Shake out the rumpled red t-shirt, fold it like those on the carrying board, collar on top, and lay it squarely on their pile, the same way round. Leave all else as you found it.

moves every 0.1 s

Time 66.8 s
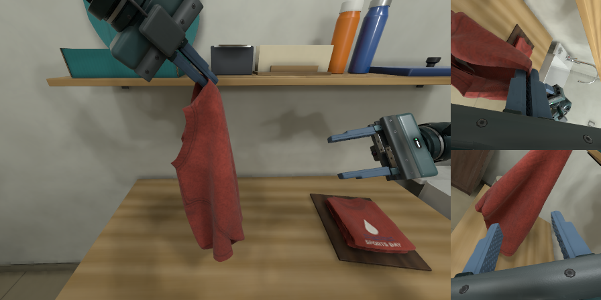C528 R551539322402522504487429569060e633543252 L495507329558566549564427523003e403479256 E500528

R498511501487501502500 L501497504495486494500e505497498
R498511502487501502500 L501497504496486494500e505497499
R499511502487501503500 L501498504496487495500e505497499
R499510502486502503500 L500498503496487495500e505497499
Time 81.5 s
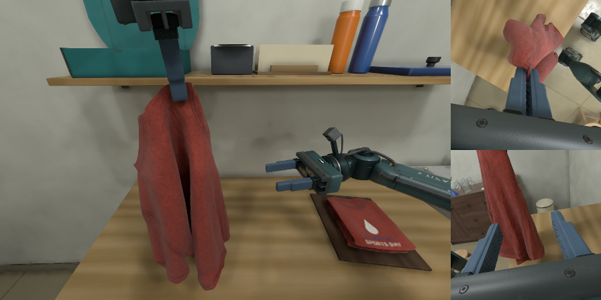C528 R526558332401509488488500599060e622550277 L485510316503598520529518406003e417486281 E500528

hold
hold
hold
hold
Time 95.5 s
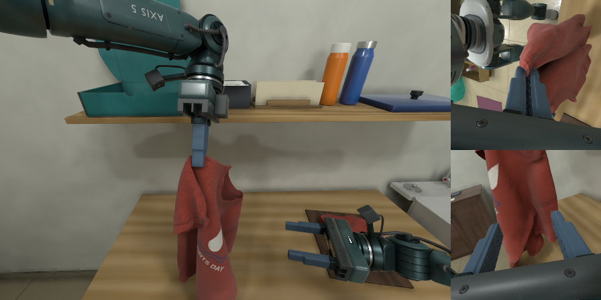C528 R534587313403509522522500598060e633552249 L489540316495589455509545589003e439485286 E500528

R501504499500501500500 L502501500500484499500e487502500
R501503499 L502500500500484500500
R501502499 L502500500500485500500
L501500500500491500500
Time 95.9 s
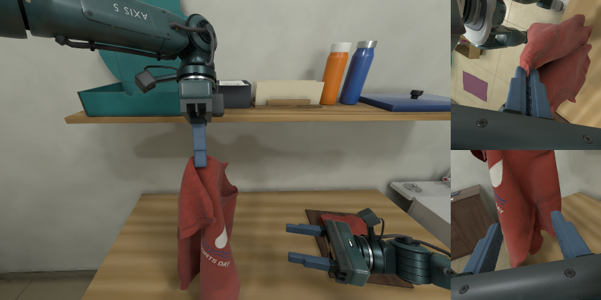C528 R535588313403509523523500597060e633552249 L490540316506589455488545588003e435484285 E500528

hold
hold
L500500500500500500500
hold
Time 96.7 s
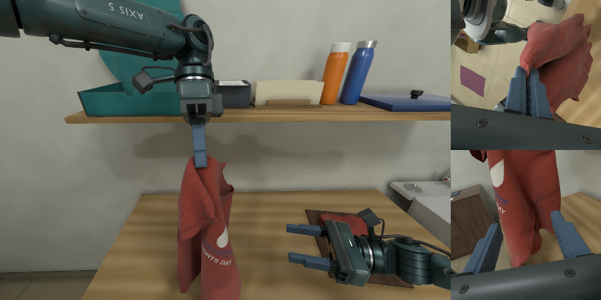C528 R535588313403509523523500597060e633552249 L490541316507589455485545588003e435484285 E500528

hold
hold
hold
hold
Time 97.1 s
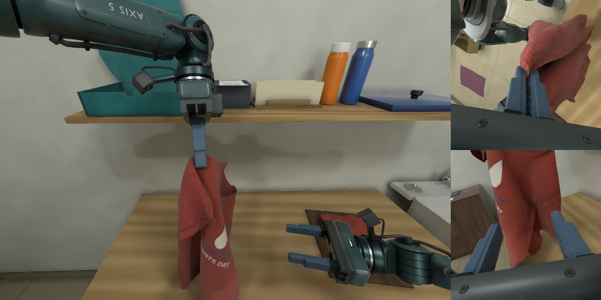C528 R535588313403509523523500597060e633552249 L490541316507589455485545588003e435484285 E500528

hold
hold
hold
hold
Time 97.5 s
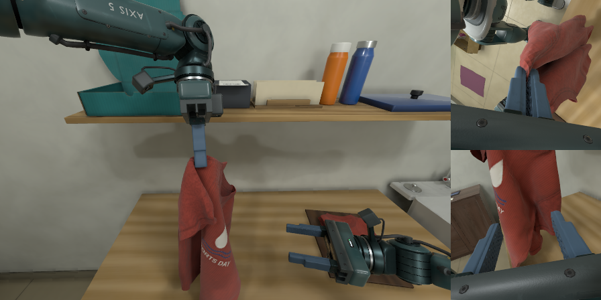C528 R535588313403509523523500597060e633552249 L490541316507589455485545588003e435484285 E500528

hold
hold
hold
hold
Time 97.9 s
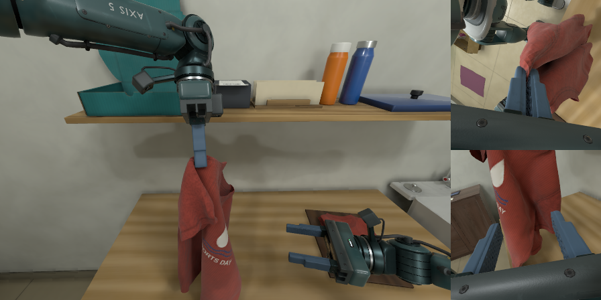C528 R535588313403509523523500597060e633552249 L490541316507589455485545588003e435484285 E500528

hold
hold
hold
hold
hold
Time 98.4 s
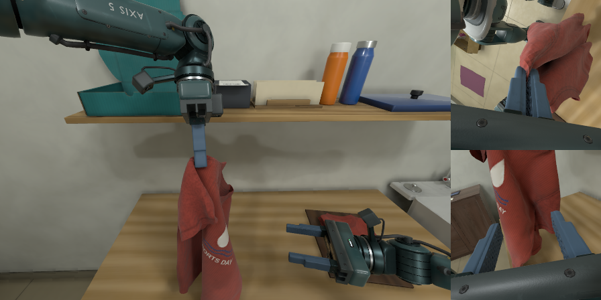C528 R535588313403509523523500597060e633552249 L490541316507589455485545588003e435484285 E500528

R499501503500497501500 L499499500500504500500
R499501506500493500500 L499499500500508500500
R498501509500492500500 L499499501500510500500
R498501511500492500500 L498499500500510500500
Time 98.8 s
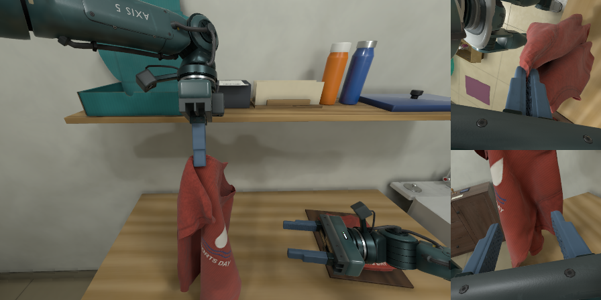C528 R534589316401508514514500599060e632554253 L489540316502589455495545589003e436485286 E500528

R498501512500492500500 L497499500500510500500
R498501513500492500500 L497499500500510500500
R498501515500492500500 L497499500501510500500
R498502516500492500500e490503524 L498499500501510500500
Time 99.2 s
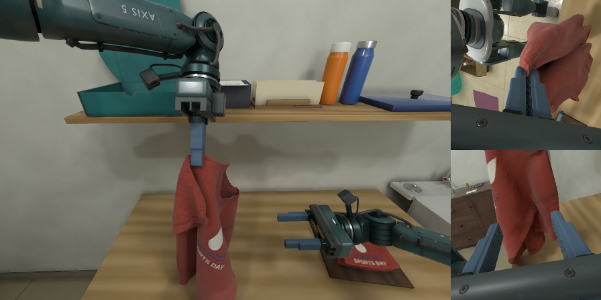C528 R534589322400508502502500600060e629557262 L488540316496590456509545589003e437485287 E500528

R498501517500492500500 L497499500500510500500
R498501517500492500500 L497498501500510500500
R498502517500492500500 L497498501500510500500
R498501517500492500500 L498499500500510500500
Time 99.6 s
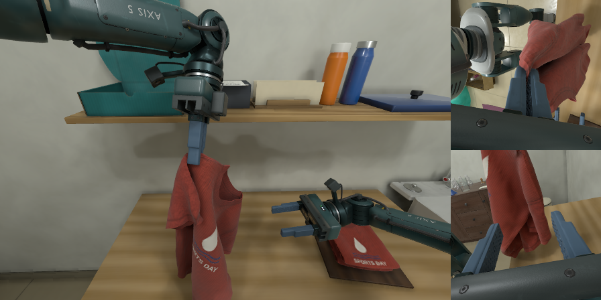C528 R533590329401508489489500599060e623559273 L487539316489590457522545587003e438486287 E500528

R498501517501492500500 L497499500500510500500
R498502516501492500500 L497498500500510500500
R498501515500492500500 L498498501500510500500
R498501515500492499500 L498499501500510500500
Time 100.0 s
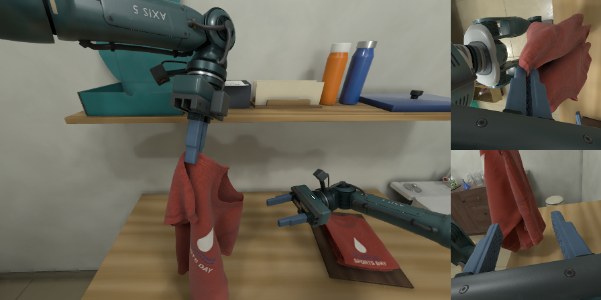C528 R532590336403508477477499597060e615561283 L486539316483590459535545582003e439486288 E500528

R499502513500492499500 L498499500501509500500
R499502511500492500500 L498499500501509500500
R499501509500492500500 L498498500500510500500
R499500507500493500500 L499499501500510500500
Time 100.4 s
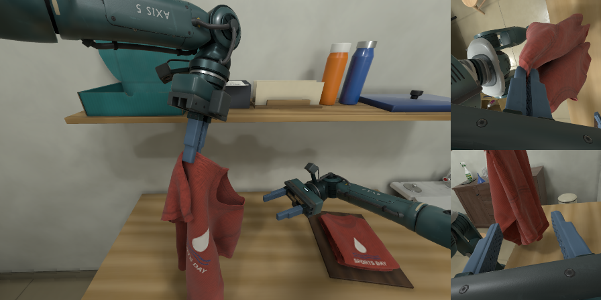C528 R532591340407509466465499594060e607562291 L485538317477590462547544577003e440486288 E500528

R500500504500495500500 L499500501500506500500
hold
R500500500500500500500
hold
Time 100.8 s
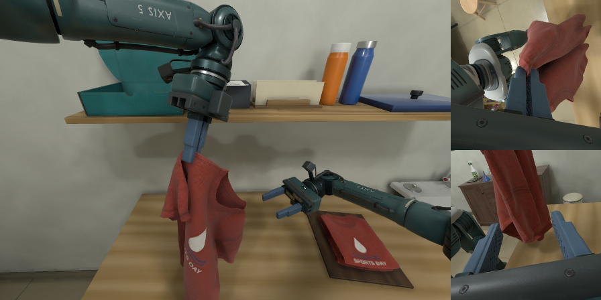C528 R532591341408509463463499593060e604563294 L485538317476590463549544575003e440487288 E500528

hold
hold
hold
hold
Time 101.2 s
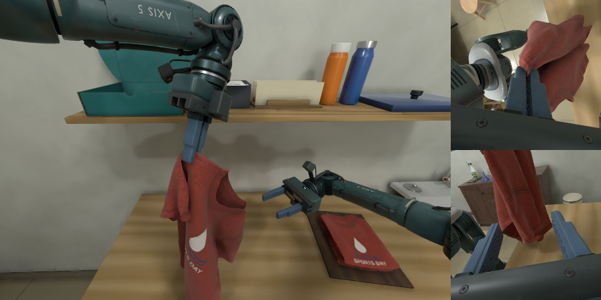C528 R532591341408509463463500593060e604563293 L485538317476590463549544575003e440487288 E500528

hold
hold
hold
hold
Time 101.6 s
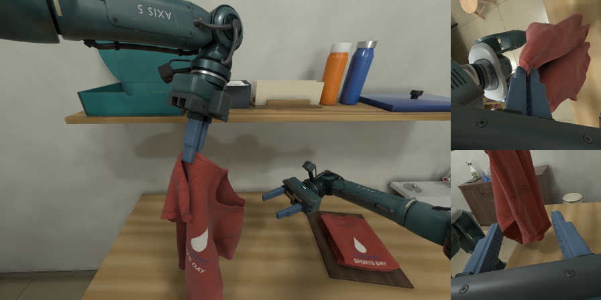C528 R532591341407509463463500593060e604563293 L485538317476590463549544575003e440487288 E500528

hold
hold
hold
hold
hold
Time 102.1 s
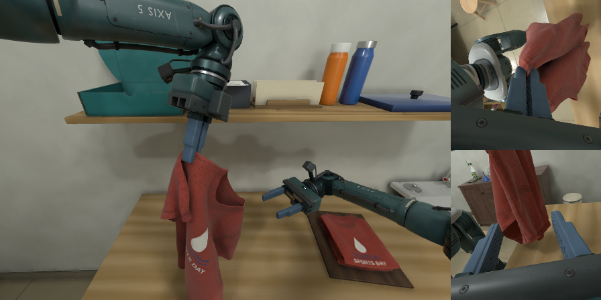C528 R532591341407509463463500593060e604563293 L485538317476590463549544575003e440487288 E500528

hold
hold
hold
hold
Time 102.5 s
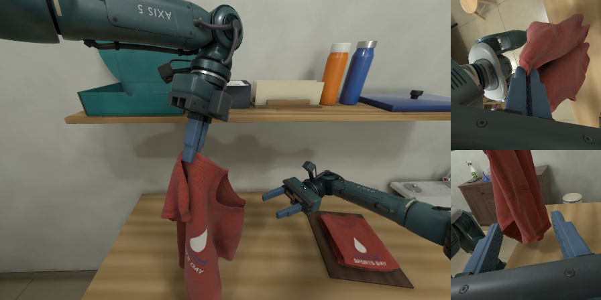C528 R532591341407509463463500593060e604563293 L485538317476590463549544575003e440487288 E500528

hold
hold
hold
hold
hold
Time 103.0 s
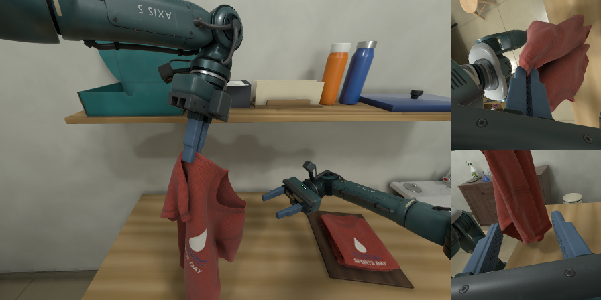C528 R532591341407509463463500593060e604563293 L485538317476590463549544575003e440487288 E500528

R496500497500503501500
R493499493500507501497
R488498487499508502500
R484497482499508502500
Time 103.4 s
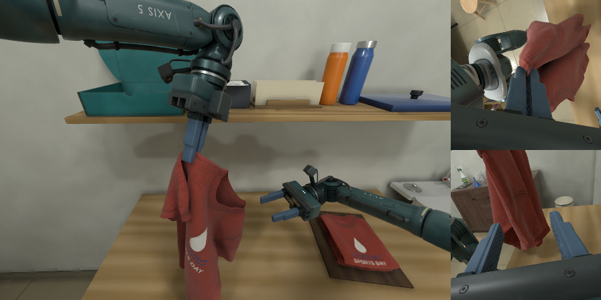C528 R528590337404506472471500596057e609563289 L485538317476590463549544575003e440487288 E500528

R480496480499508502500e517497484
R479496480499508502500
R479497483500508501500
R479499486500507501500
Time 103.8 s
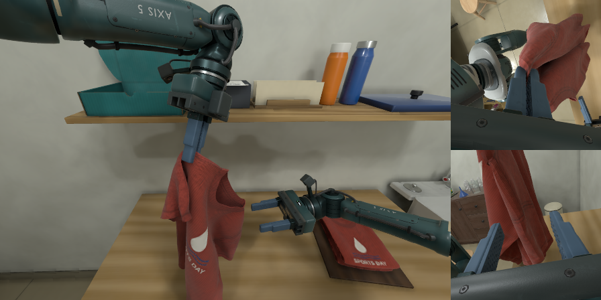C528 R519589329402505483483500599057e615563282 L485538317476590463549544575003e440487288 E500528

R478499491499505501497
R476500494499503501497
R475500495
R476500496500501500500
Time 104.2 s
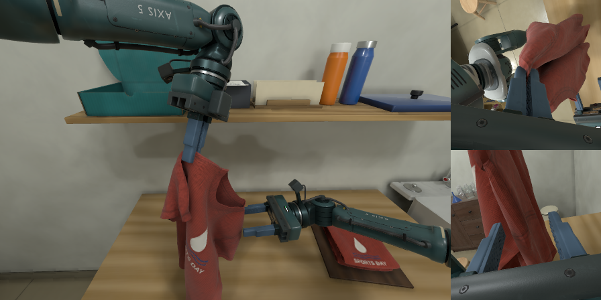C528 R508589326401503487487500599054e614565282 L485538317476590463549544575003e440487288 E500528

R481500497500502500500
R487500498
R494500499
hold
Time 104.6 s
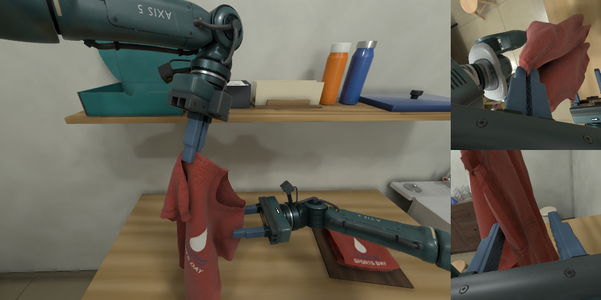C528 R504589326401503489489500599054e612566284 L485538317476590463549544575003e440487288 E500528

hold
R499500500500500500491
R499500499500500500481
R499500498
R499500498500500500480
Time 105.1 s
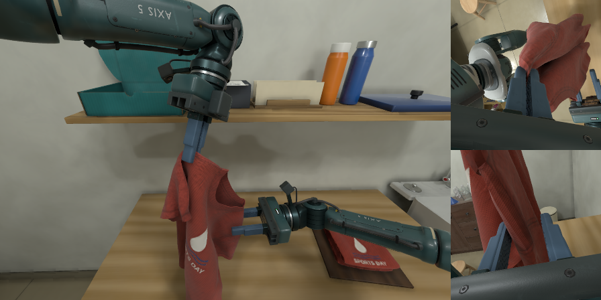C528 R503589325401503489489500599031e612567284 L485538317476590463549544575003e440487288 E500528

R499499498
hold
hold
R500500500500500500490
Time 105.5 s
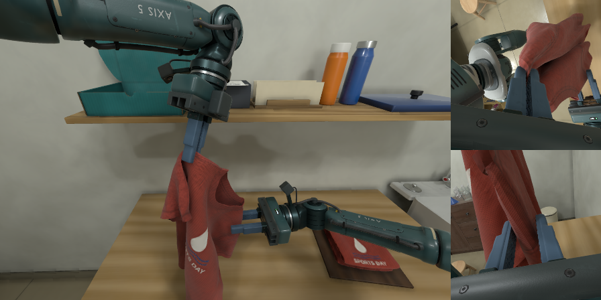C528 R503589325401503489489500599021e612566284 L485538317476590463549544575003e440487288 E500528

R500500500500500500490
R500500500500500500492
R500500499500500500492
hold
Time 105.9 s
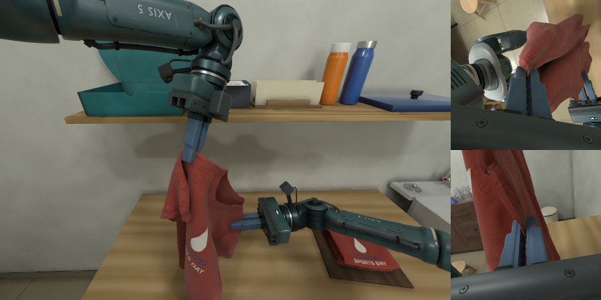C528 R503589325401503489489500599004e612566284 L485538317476590463549544575003e440487288 E500528

R500500500500500500495
hold
hold
hold
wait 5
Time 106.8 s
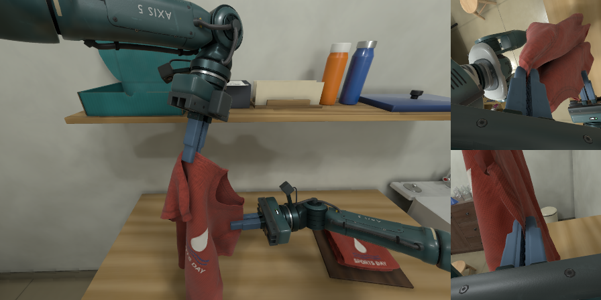C528 R503589325401503489489500599002e612566284 L485538317476590463549544575003e440487288 E500528

R501500500502501495500 L500500500502497498500
R502499500503502490500 L500501500503494497500
R504497500503503488500 L498501500504493497500
R506495499502503488500e509470500 L497502501504493496500
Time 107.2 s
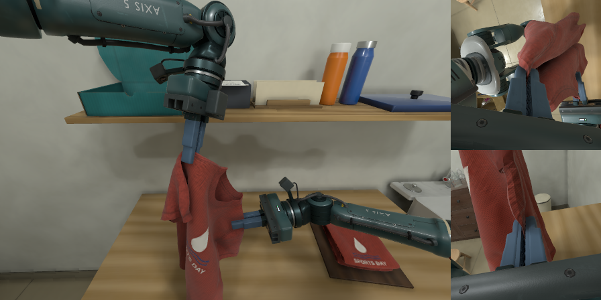C528 R504588325401515492491498600002e614561284 L485539317482592465545539580003e437486287 E500528

R508492499502502488500e509468499 L496502502504493496500
R509489499503502488500 L494503502504493497500
R511488498503502488500 L494503502504494497500
R511487497503502488500 L493503503504494496500
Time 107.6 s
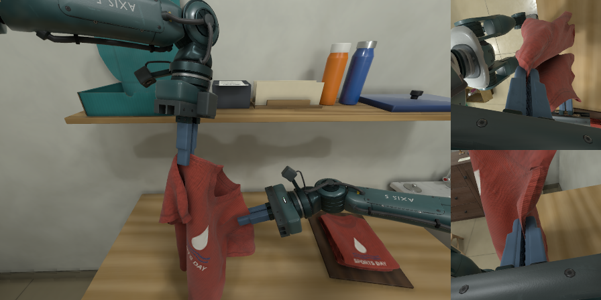C528 R508584324406534496495496600002e618548283 L482540318491595470538531587003e431484285 E500528

R511485498503502488500 L493503503504493496500
R511485499502503487500 L493504503504493496500
R511485499502503487500 L493503503504493496500e487497491
R511485499503502488500 L493503502504493497500
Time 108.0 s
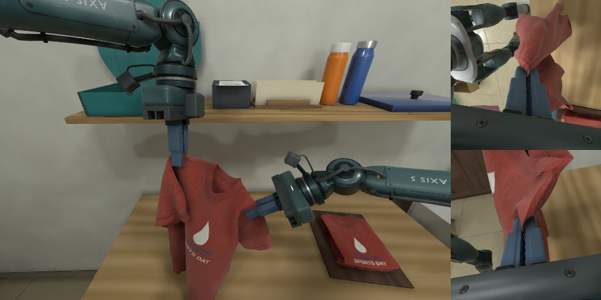C528 R513577323414551502497493600002e620534280 L479542319499597475530524592003e425484282 E500528

R509485499503502488500 L493503502504493497500
R508486500503502488500 L493503503505493497500e482504497
R506486501504503489500 L494504505507494496500e479506497
R506485502506503490500 L494504506510496496500e479503493
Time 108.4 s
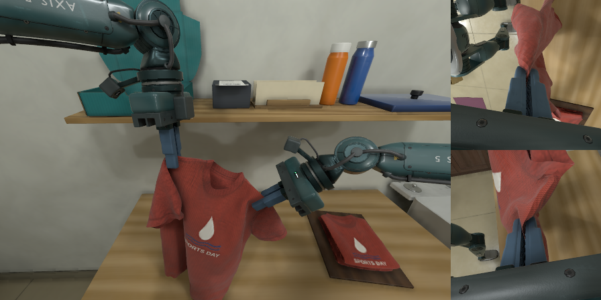C528 R517571323424565508500487599002e619522277 L476543321506599484522514597003e417485279 E500528

R506484503507503490500 L495504505511497496500
R506483504507503490500 L494504505512496496500e479504490
R505482505507503490500 L493504507512496496500e477508492
R505481506507503489500 L493504507512496495500
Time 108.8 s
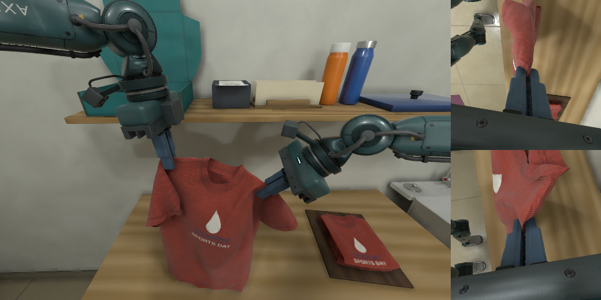C528 R519563325435574518501477597002e617512274 L474545323513599502517496598003e408486275 E500528

R506481506507503489500e490473492 L494504507511496495500
R506481506507503490500e489474491 L494504507511496496500
R505481506507503490500e490478492 L494503507512497496500e483506491
R505482506508503490500e491483495 L494503507512496496500e480511493
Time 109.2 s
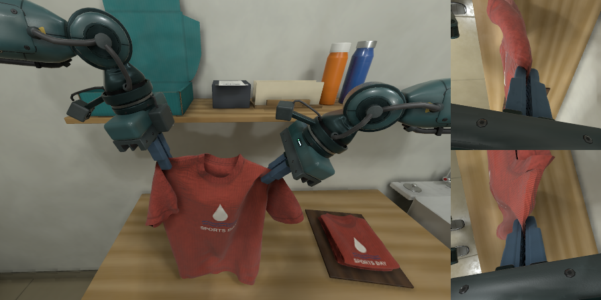C528 R521555328448580529501467594002e612501271 L471546326518596520511478597003e401488271 E500528

R504484506508503490500e492488497 L494503506511496496500
R504485506507503490500e491487497 L495503506511496496500
R505487505507503490500e489485497 L496502505512496496500e485508492
R504489505507504490500e490487498 L497501505512496496500e484511495
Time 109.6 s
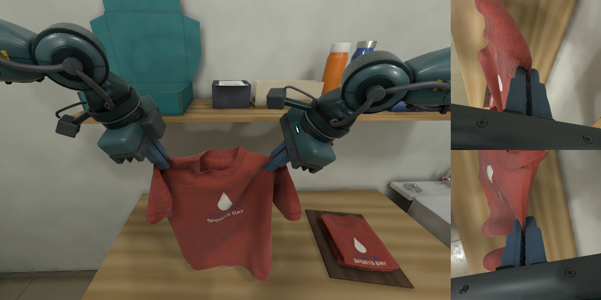C528 R523550330460583539500458591002e608496270 L469547329522591535504463593003e394492267 E500528

R503493504507504490500e491491501 L497501505512496496500e487509494
R503496503507503490500e491491500 L498500504511496496500e490508494
R502498501 L500499502e493506497
R501499500502500498500
